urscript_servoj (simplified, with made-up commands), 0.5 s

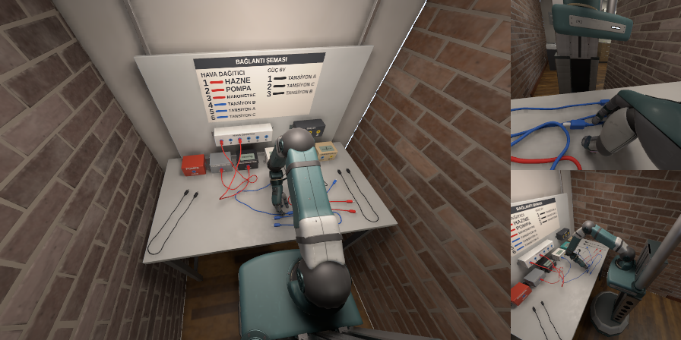R joints 0 61 92 76 -131, 399 -36 15, -34 -45 -82, -80 60 0, 15, tips 15 27 124, 15 69 125, 6 43 75. Torso joints 724. Base. Head -7 50. Camera 16 165 811, 64 -8 -77, -12 -99 0
servoj([0.0024, 1.0697, 1.6065, 1.3211, -2.2921])
rq_move(216)
set_thumb([0.015, 0.027, 0.124])
set_index([0.015, 0.069, 0.125])
set_middle([0.006, 0.043, 0.075])
set_torso([0.724])
set_base([0.000, 0.000, 0.0000])
set_head([-0.1190, 0.8742])

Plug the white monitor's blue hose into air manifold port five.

servoj([0.0468, 1.0761, 1.5968, 1.3229, -2.2922])
rq_move(217)
set_thumb([0.015, 0.026, 0.124])
set_index([0.015, 0.066, 0.125])
